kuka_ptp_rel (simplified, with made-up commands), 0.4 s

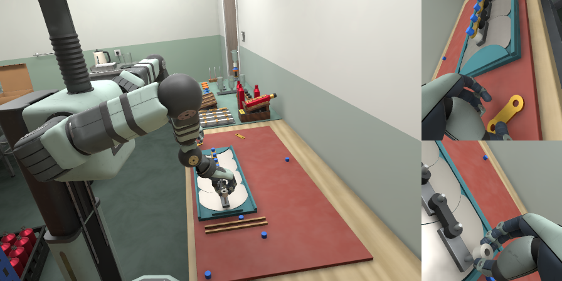R joints 110 -5 52 115 46 35 -1, 407 56 885, 1 1 -100, 91 42 2, 15, tips 12 25 104, 20 53 105, 6 53 105, -8 36 46. L joints 144 72 -56 80 -44 -38 -99, 251 559 830, 0 0 -100, -74 67 0, 21, tips 13 -16 91, 14 -63 92, 5 -37 63, -8 -34 56. Torso joints 770. Base. Camera 466 -693 1434, -10 90 -43, 99 6 -10

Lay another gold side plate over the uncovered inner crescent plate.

R: PTP_REL {A1 -2.97, A2 -0.80, A3 -2.44, A4 -1.96, A5 -2.28, A6 2.15, A7 -1.75}
R: GRIP(0.1)
R: SET_thumb({thumb_x 1.0, thumb_y 0.6, thumb_z -1.0})
